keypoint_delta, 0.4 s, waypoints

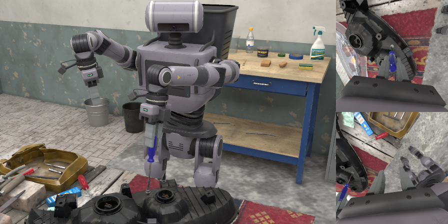R -270 460 1274, 13 99 4, -30 1 95, 40. L -56 521 1043, -12 98 -18, 62 22 75, 19. Camera 1655, -1 37 93, 100 2 0

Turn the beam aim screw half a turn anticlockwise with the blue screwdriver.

R500500500 L500501501486496488514504512
